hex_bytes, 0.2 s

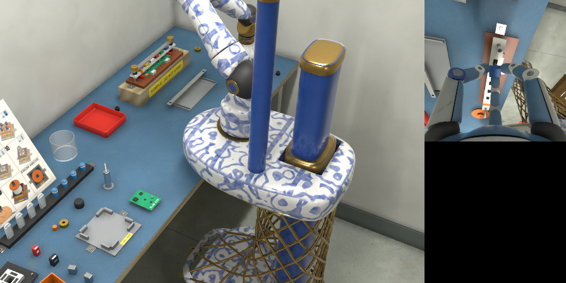R 126 1183 1790, 1 100 2, 66 1 -75, 19, tips 0 -19 146, 16 10 146, -12 7 146. Base. Camera 1275, 0 64 77, 100 0 0

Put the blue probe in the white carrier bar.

80181282D7F67FA97AF8B800800800800800800800800800800800800
